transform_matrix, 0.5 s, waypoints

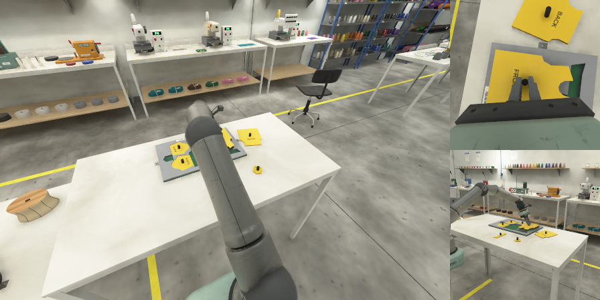R 730 -175 50, 11 -45 -89, -98 -22 0, 13. Base. Camera 9 115 631, 68 -31 -67, -41 -91 0
matrix: 0.195 -0.975 0.105 0.730 -0.866 -0.222 -0.448 -0.175 0.460 -0.004 -0.888 0.050; gripper: 0.013
base: 0.000 0.000 0.000

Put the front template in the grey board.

matrix: 0.197 -0.975 0.107 0.730 -0.866 -0.224 -0.448 -0.176 0.460 -0.005 -0.888 0.041; gripper: 0.000
